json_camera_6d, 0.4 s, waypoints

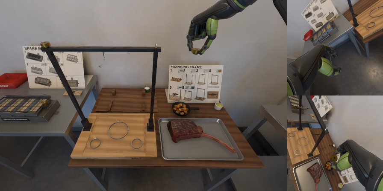R 180 -160 413, -3 77 64, -60 -52 60, 14, tips 15 26 124, 15 66 125, 7 45 62, -10 43 56, -22 42 51. L -579 265 324, 1 77 64, 9 64 -77, 42, tips 15 -18 124, 24 -75 125, 7 -76 125, -10 -40 66, -22 -39 60. Base. Head 0 41. Camera 1436, 0 -76 -65
{"right": {"position": [0.180, -0.160, 0.413], "rotation": [-0.799, 0.367, -0.476, -0.600, -0.525, 0.604], "gripper": 0.014, "thumb": [0.015, 0.026, 0.124], "index": [0.015, 0.066, 0.125], "middle": [0.007, 0.045, 0.062], "ring": [-0.010, 0.043, 0.056], "little": [-0.022, 0.042, 0.051]}, "left": {"position": [-0.579, 0.265, 0.324], "rotation": [0.996, -0.069, 0.063, 0.092, 0.635, -0.767], "gripper": 0.042, "thumb": [0.015, -0.018, 0.124], "index": [0.024, -0.075, 0.125], "middle": [0.007, -0.076, 0.125], "ring": [-0.010, -0.040, 0.066], "little": [-0.022, -0.039, 0.060]}, "base": [0.000, 0.000, 0.000], "head": [-0.001, 0.708]}

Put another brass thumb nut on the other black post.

{"right": {"position": [0.080, -0.220, 0.387], "rotation": [-0.775, 0.404, -0.486, -0.632, -0.500, 0.592], "gripper": 0.000, "thumb": [0.016, 0.036, 0.121], "index": [0.017, 0.057, 0.123], "middle": [0.007, 0.045, 0.062], "ring": [-0.010, 0.044, 0.055], "little": [-0.021, 0.041, 0.051]}, "left": {"position": [-0.579, 0.265, 0.324], "rotation": [0.996, -0.069, 0.062, 0.092, 0.635, -0.767], "gripper": 0.042, "thumb": [0.015, -0.018, 0.124], "index": [0.024, -0.075, 0.125], "middle": [0.006, -0.076, 0.125], "ring": [-0.010, -0.040, 0.066], "little": [-0.021, -0.039, 0.059]}, "base": [0.000, 0.000, 0.000], "head": [-0.002, 0.708]}
